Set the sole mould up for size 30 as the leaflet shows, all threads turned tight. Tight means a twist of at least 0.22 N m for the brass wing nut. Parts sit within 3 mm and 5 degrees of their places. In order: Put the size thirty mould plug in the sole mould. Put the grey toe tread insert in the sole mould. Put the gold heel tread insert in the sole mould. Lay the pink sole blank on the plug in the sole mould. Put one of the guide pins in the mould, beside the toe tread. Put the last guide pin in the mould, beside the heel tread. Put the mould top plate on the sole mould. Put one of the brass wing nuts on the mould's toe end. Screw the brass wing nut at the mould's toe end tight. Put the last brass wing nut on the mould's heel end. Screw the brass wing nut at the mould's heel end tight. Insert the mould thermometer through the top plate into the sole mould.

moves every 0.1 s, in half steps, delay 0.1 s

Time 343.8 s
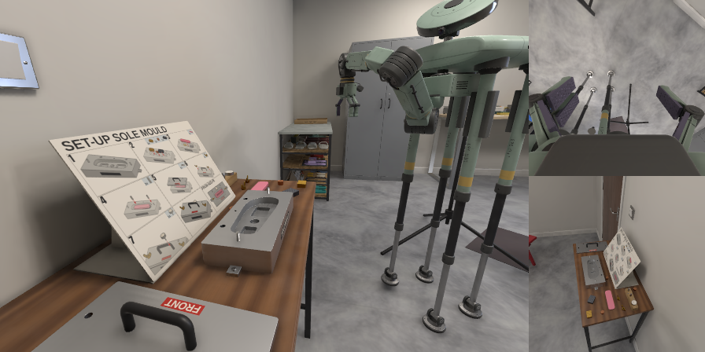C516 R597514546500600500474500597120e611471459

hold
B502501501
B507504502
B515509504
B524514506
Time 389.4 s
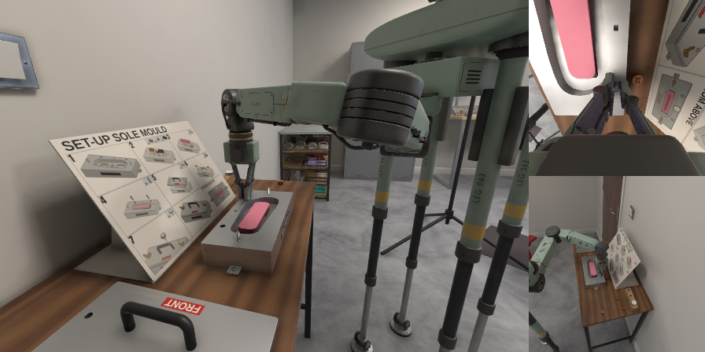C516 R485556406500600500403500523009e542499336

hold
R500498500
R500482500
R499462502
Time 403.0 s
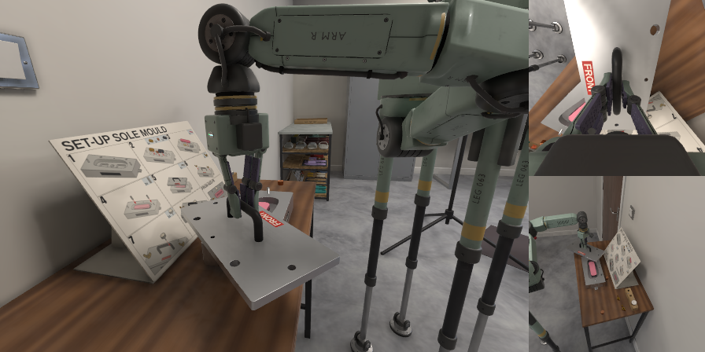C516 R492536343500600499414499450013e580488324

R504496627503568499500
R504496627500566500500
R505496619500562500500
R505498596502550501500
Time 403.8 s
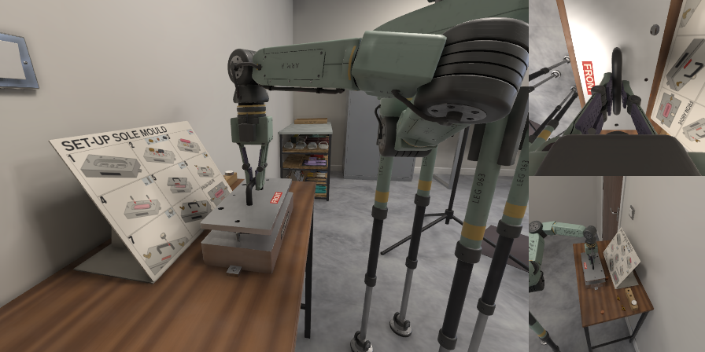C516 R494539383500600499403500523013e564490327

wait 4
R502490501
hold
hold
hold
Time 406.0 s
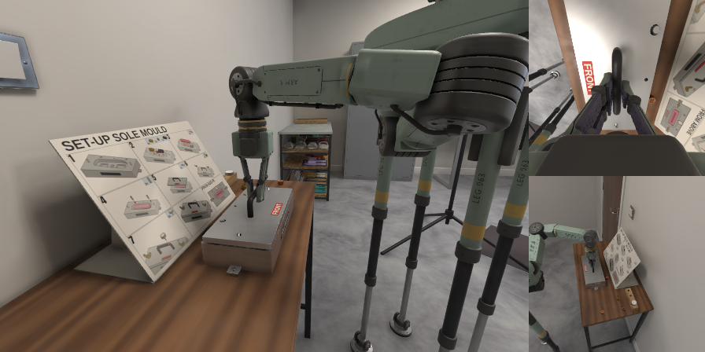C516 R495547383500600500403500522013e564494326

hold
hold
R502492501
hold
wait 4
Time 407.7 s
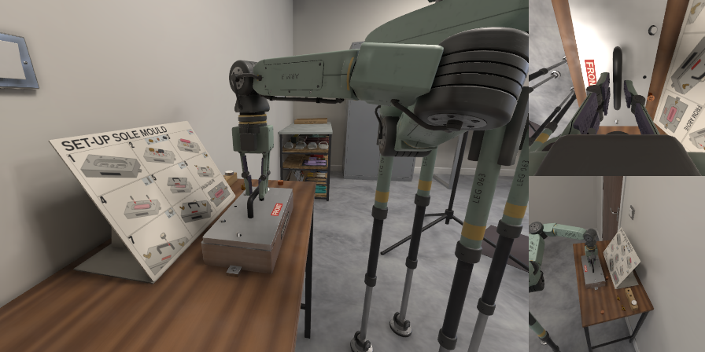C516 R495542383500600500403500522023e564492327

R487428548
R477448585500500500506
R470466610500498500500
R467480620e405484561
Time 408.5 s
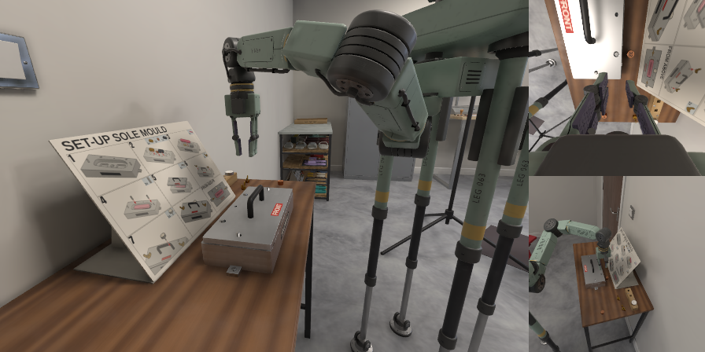C516 R486526418500600500402500521029e539482346

R475566610502498501500e420540569
R476578606e420558567
R477586602502498501500e430554570
R479584597e442542572
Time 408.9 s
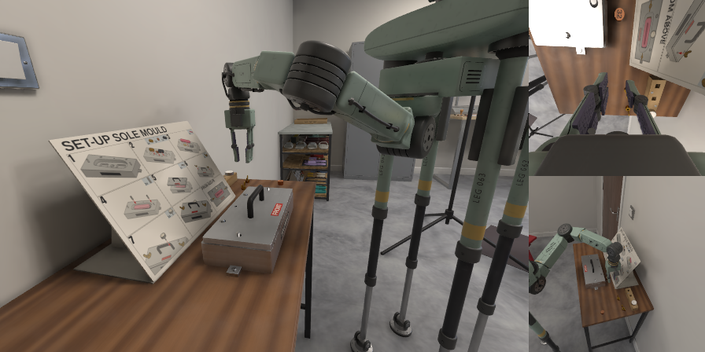C516 R481538441501600500402501520029e523488361

R483582587501498503500
R487572564
R493558536
R497538509
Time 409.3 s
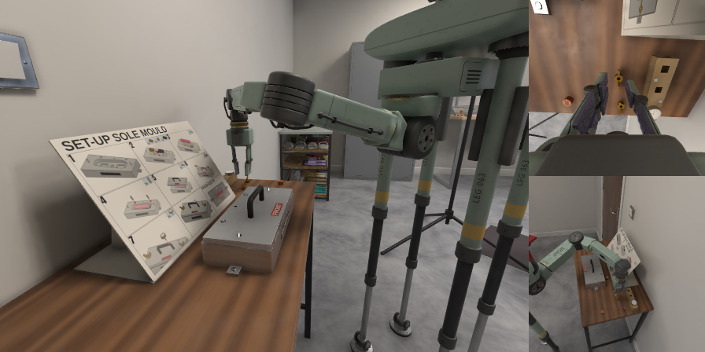C516 R478554458500600500402500519029e513495375

R500518500
R501506498500498500500
hold
R500500500500500500500
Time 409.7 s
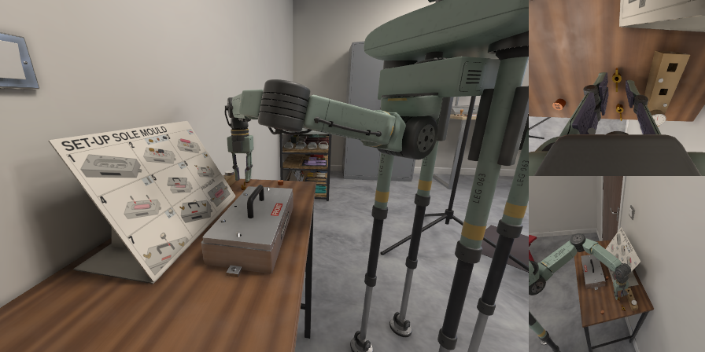C516 R478559460500600500402500518029e512497376

hold
hold
R500506500
R499516497
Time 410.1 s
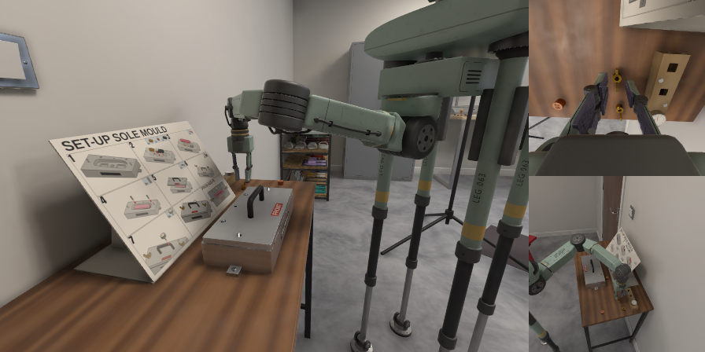C516 R478559460500600500402500518029e512497376

R499528497
R500536500
R499534502
R500526500500500500471
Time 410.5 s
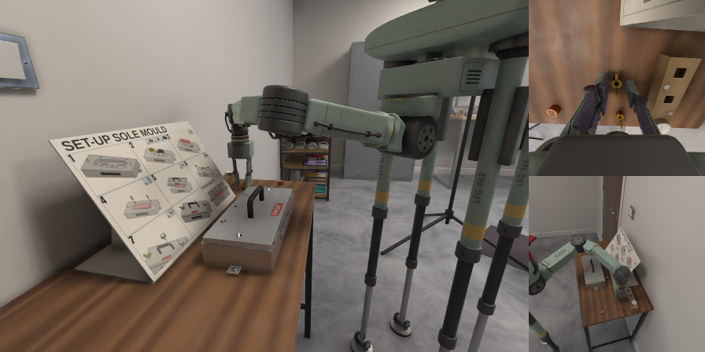C516 R478565460500600500402500518029e511500376

R500514500
hold
hold
hold
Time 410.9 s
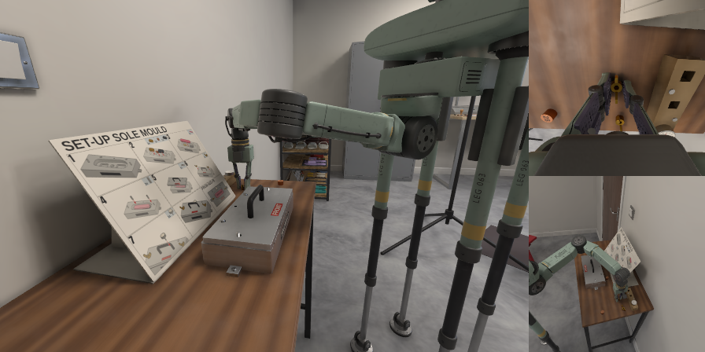C516 R478568460500600500402500518016e511501376

hold
hold
hold
R500498500
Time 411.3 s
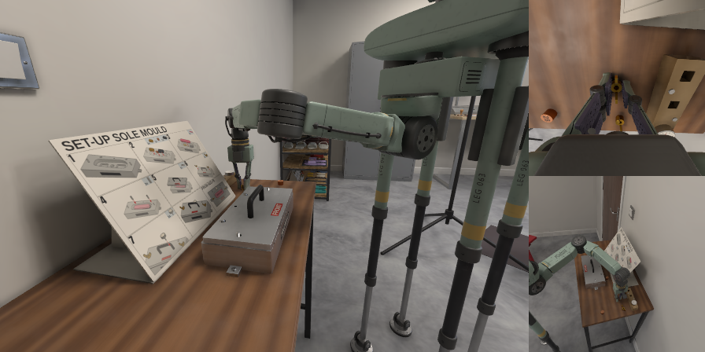C516 R478568460500600500402500518015e511501376

R501484498
R504468495
R517452470500498500500
R535444440500494500500
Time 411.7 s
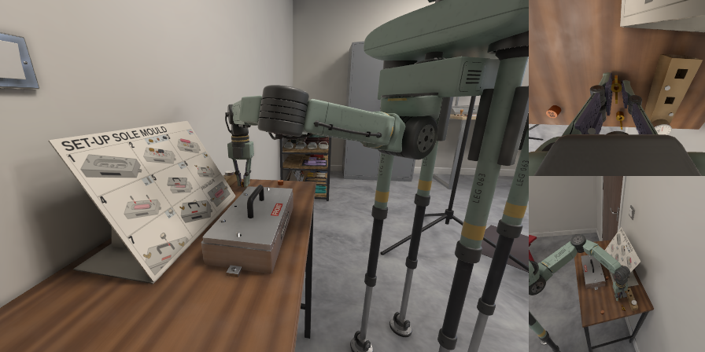C516 R478563459500600500402500518015e511500375

R548446409500490500500
R558458394501490498500
R564464383499490497500
R567466382499488497500
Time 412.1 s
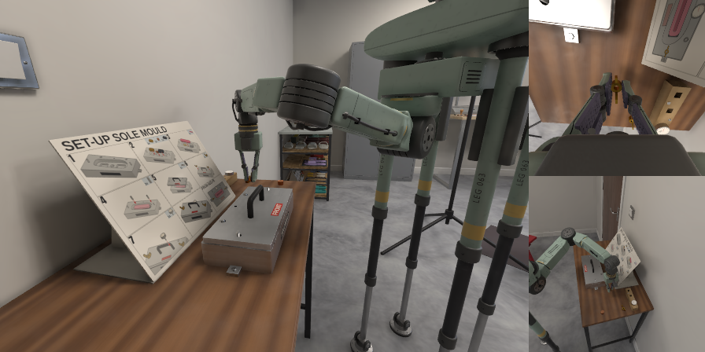C516 R488553440499600501401499512015e522494359

R562468389499488497500
R557472397499490497500
R540488425499494497500
R524506458
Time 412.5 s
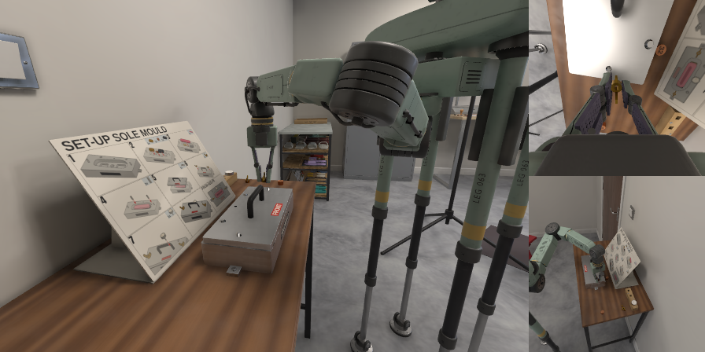C516 R500547418499600501400499505015e541491340

R510512484498498499500
R502508494
hold
R500502500
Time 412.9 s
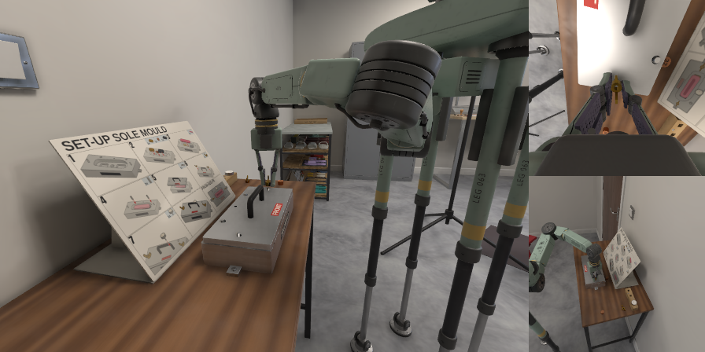C516 R502549415499600500400499504015e546492336

hold
hold
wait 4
R498502499
hold
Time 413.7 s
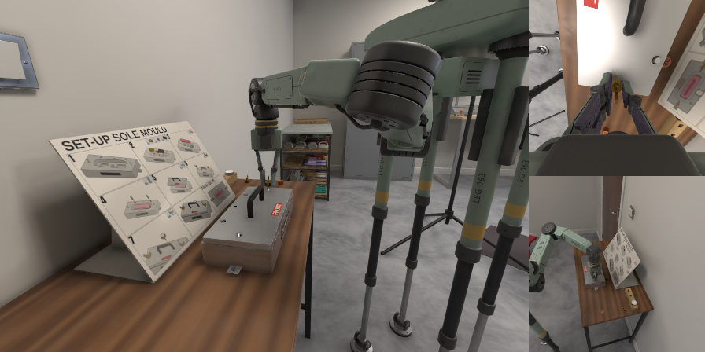C516 R502549415500600500400500504015e546492336

R500500500
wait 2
R500502500
R500504500
R500506500
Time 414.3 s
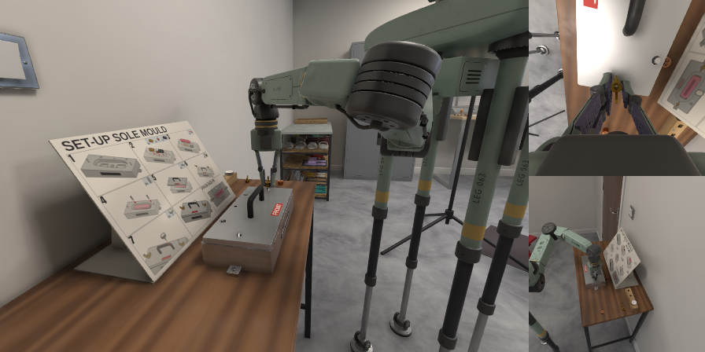C516 R502549415499600500400499504015e546492336

R500506500
R500508500
R500508500
hold
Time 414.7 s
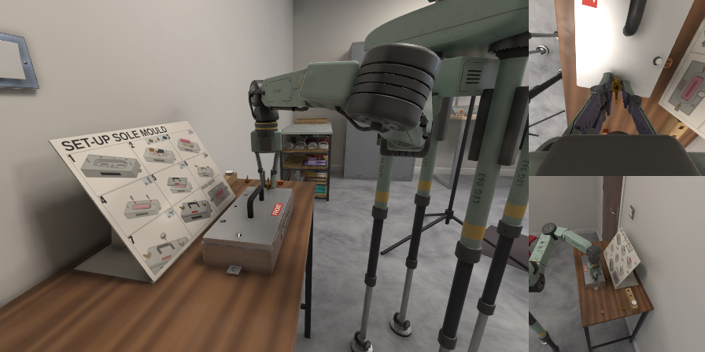C516 R502551415500600500400500504015e545493336

hold
R500502500501550498500
R500502500501600498500
R500502500500624500500
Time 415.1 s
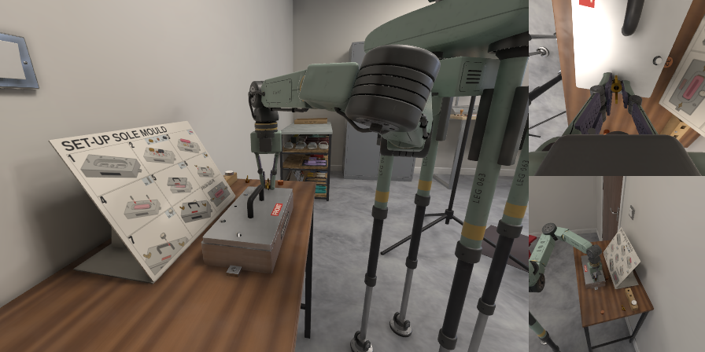C516 R502551415500600500401500514015e545494336

R500502500500616500510
R500502500500578500509
R500502500500532500500
hold
